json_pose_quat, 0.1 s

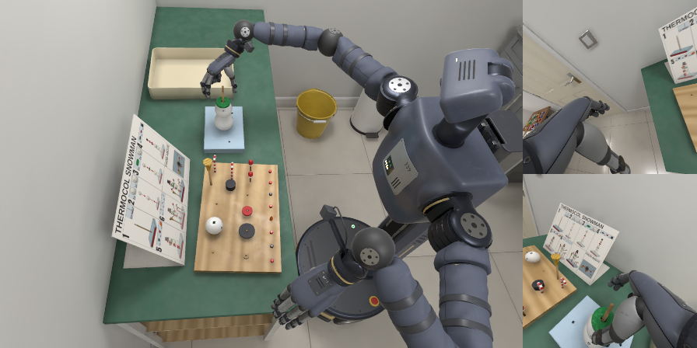R 599 -441 225, -5 37 -93, 97 25 5, 85, tips 15 -3 124, 24 97 125, 7 97 125, -10 40 66, -21 39 59. L 462 315 350, 0 0 -100, -92 -38 0, 96, tips 15 12 123, 21 -106 124, 4 -106 125, -13 -107 122, -28 -104 102. Base. Camera 619 469 1090, -12 -53 -84, -99 11 7
{"right": {"position": [0.599, -0.441, 0.225], "rotation": [0.134, -0.597, -0.780, -0.132], "gripper": 0.085, "thumb": [0.015, -0.003, 0.124], "index": [0.024, 0.097, 0.125], "middle": [0.007, 0.097, 0.125], "ring": [-0.010, 0.040, 0.066], "little": [-0.021, 0.039, 0.059]}, "left": {"position": [0.462, 0.315, 0.350], "rotation": [0.002, 0.831, -0.557, 0.000], "gripper": 0.096, "thumb": [0.015, 0.012, 0.123], "index": [0.021, -0.106, 0.124], "middle": [0.004, -0.106, 0.125], "ring": [-0.013, -0.107, 0.122], "little": [-0.028, -0.104, 0.102]}, "base": [0.000, 0.000, 0.000]}

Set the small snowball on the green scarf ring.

{"right": {"position": [0.606, -0.388, 0.239], "rotation": [0.142, -0.597, -0.779, -0.132], "gripper": 0.086, "thumb": [0.015, -0.004, 0.124], "middle": [0.007, 0.098, 0.125], "ring": [-0.010, 0.040, 0.065]}, "left": {"position": [0.462, 0.316, 0.349]}}
